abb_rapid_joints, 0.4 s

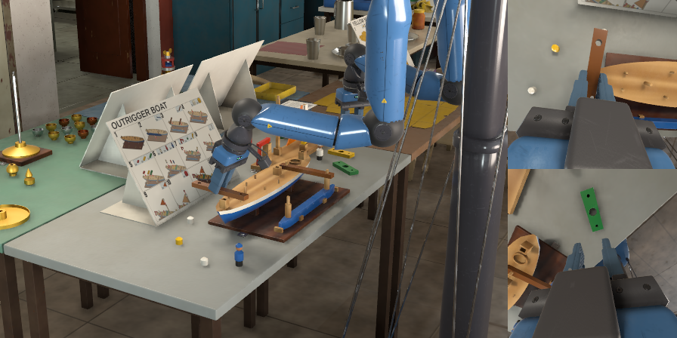R joints 8 -17 121 -3 -100 32, 341 -261 150, 7 -6 -100, -64 -77 0, 32. L joints 21 -9 109 10 -78 -27, 450 315 137, 41 -3 -91, -9 -100 -1, 19. Torso joints 824. Base. Camera -597 1958 901, 47 -81 -35, -87 -50 0
T_ROB_R: MoveAbsJ [7.7,-16.8,120.9,-2.6,-99.9,31.6], vmax, fine, tool0;
T_ROB_R: g_MoveTo 31.9;
T_ROB_L: MoveAbsJ [21.0,-9.0,108.6,10.3,-77.8,-26.6], vmax, fine, tool0;
T_ROB_L: g_MoveTo 18.8;
Set_torso [824.1];
Set_base [0.0,0.0,0.0];

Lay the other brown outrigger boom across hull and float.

T_ROB_L: MoveAbsJ [4.2,-19.0,119.5,2.6,-76.9,-6.6], vmax, fine, tool0;
T_ROB_L: g_MoveTo 8.8;
